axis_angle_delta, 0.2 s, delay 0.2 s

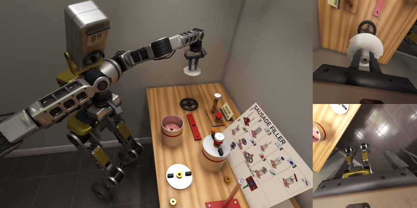R 296 -171 362, 0 0 -100, 0 -100 0, 110. L 382 500 288, 0 0 -100, -75 -66 0, 25. Base. Camera 686 -479 891, -37 64 -67, 87 49 -1

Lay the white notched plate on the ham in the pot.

right position: -0.1 0.0 0.0
left position: 0.0 0.0 0.0; rotation: 0.16 -0.97 0.21 0.2; gripper: 1.2
base: -1.1 0.1 -13.1
